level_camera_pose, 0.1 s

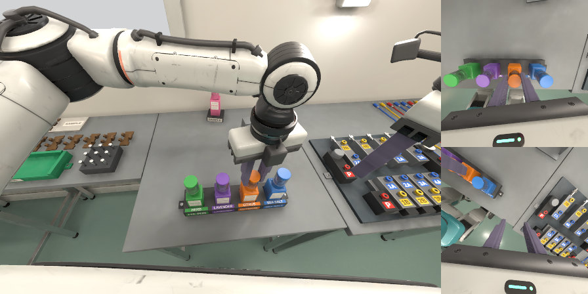R 314 268 177, 0 100 0, 85 0 52, 48. L 83 345 186, 0 100 0, 97 0 25, 32. Base. Camera 485, 0 77 64, 100 0 0
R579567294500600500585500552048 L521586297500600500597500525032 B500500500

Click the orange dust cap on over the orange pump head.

L521589297500600500597500525018
